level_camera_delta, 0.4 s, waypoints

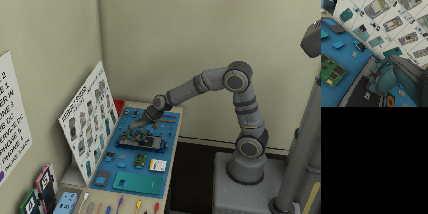R -78 904 1052, -1 99 -12, -97 2 22, 4, tips 15 26 90, 16 49 92, 5 36 57. Base. Camera 928, 2 57 82, 100 -3 0

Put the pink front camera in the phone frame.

R500497500500500500502t500500500i499504500m500500501 B500500500
